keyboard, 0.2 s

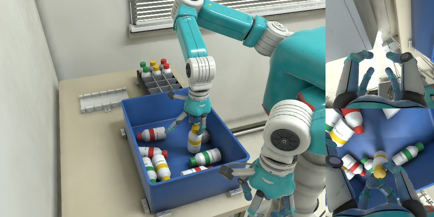R 103 568 649, 0 100 0, 92 0 40, 72, tips 0 -102 102, 18 0 127, 0 -17 79, -19 0 127. L 202 493 319, 2 100 0, -72 1 69, 43, tips 0 28 123, 28 0 123, 0 -28 123, -28 0 123. Base. Camera 693, -1 60 80, 100 1 0

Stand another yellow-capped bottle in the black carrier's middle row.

R> a1 r22 w1 L> x1
